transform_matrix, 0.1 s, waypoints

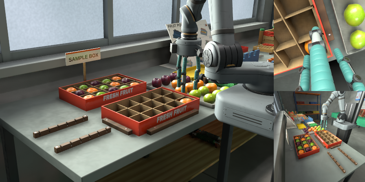R 389 -2 92, 0 1 -100, 38 -93 -1, 64. Base. Camera -337 1021 497, 66 -67 -33, -71 -71 1
matrix: 0.927 0.376 -0.001 0.389 0.376 -0.927 0.006 -0.002 0.002 -0.006 -1.000 0.092; gripper: 0.064
base: 0.000 0.000 0.000

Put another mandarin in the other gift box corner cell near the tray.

matrix: 0.931 0.364 -0.005 0.446 0.364 -0.931 0.006 -0.058 -0.002 -0.007 -1.000 0.096; gripper: 0.065
